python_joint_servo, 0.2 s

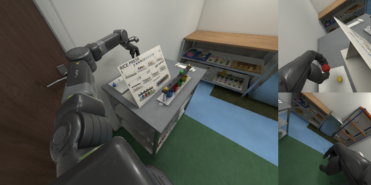R joints 140 71 -104 103 -89 82 -148, 474 -369 324, 0 0 -100, 100 0 0, 12, tips 14 28 125, 15 66 126, 6 43 74, -10 41 66, -22 39 60. L joints 124 73 -118 55 100 -58 3, 528 660 182, 2 -8 -100, -93 -37 1, 20, tips 15 -30 123, 24 -65 125, 6 -65 125, -10 -43 56, -22 -42 51. Torso joints 230. Base. Head 50 41. Camera 96 66 521, 42 58 -70, 76 -64 -8
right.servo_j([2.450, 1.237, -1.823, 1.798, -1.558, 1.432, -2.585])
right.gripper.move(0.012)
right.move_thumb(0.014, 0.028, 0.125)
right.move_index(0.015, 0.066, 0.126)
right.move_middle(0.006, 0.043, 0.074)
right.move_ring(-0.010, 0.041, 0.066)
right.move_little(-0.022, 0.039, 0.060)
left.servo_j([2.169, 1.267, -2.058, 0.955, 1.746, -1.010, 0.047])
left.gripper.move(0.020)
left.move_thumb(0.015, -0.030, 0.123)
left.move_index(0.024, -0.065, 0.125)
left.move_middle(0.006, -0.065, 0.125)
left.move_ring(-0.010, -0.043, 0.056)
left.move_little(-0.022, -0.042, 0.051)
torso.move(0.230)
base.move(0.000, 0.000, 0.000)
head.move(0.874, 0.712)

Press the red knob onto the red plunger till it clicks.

right.move_thumb(0.015, 0.028, 0.125)
right.move_little(-0.021, 0.039, 0.059)
left.servo_j([2.275, 1.231, -2.048, 1.040, 1.582, -1.115, 0.216])
left.gripper.move(0.005)
left.move_thumb(0.019, -0.058, 0.112)
left.move_index(0.021, -0.049, 0.120)
left.move_middle(0.005, -0.052, 0.119)
left.move_ring(-0.010, -0.044, 0.055)
left.move_little(-0.021, -0.042, 0.051)
head.move(0.872, 0.712)
